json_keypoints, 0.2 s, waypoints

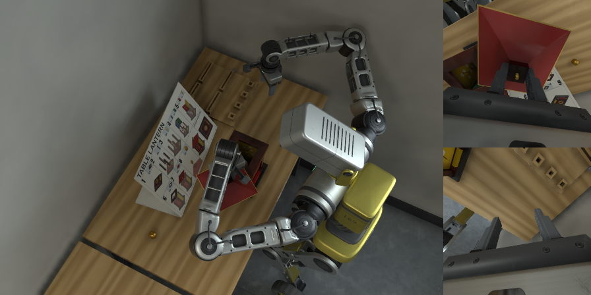R 451 -219 235, 0 0 -100, 86 -51 0, 60. L 342 195 271, -1 0 -100, 45 89 0, 31. Base. Camera -67 761 1856, 28 -36 -89, -81 -59 -1
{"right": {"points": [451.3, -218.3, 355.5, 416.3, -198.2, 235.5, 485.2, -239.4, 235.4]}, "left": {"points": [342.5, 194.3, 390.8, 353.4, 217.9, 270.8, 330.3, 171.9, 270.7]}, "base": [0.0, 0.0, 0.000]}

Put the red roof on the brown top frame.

{"right": {"points": [450.7, -219.2, 355.6, 415.6, -198.7, 235.8, 484.5, -240.0, 235.5]}, "left": {"points": [361.8, 126.0, 393.8, 359.7, 147.0, 273.9, 363.6, 105.9, 273.8]}, "base": [-0.1, 0.0, 0.000]}
